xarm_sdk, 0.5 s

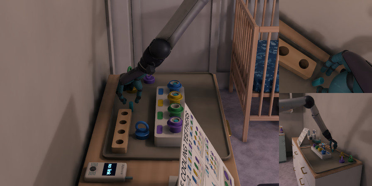R 729 8 57, 1 0 -100, 100 -9 1, 31, tips 14 24 124, 24 69 125, 6 70 126, -10 40 66, -22 39 60. Base. Camera 665 1368 839, 2 -87 -48, -100 0 -4
arm.set_servo_cartesian([728.6, 7.7, 56.6, 179.6, -0.2, 85.0])
arm.set_gripper_position(272)
arm.move_thumb(14.5, 23.8, 124.4)
arm.move_index(23.6, 69.4, 125.5)
arm.move_middle(5.8, 69.9, 125.7)
arm.move_ring(-10.2, 40.0, 66.4)
arm.move_little(-21.6, 38.6, 59.9)
base.move(0.0, 0.0, 0.0)

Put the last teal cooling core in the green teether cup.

arm.set_servo_cartesian([728.1, 8.0, 49.5, 179.6, -0.2, 85.0])
arm.set_gripper_position(139)
arm.move_thumb(15.0, 31.2, 124.4)
arm.move_index(23.6, 59.9, 125.5)
arm.move_middle(6.6, 59.6, 125.8)
arm.move_ring(-10.3, 40.2, 65.6)
arm.move_little(-21.4, 38.6, 59.9)
base.move(-0.1, 0.1, 0.0)
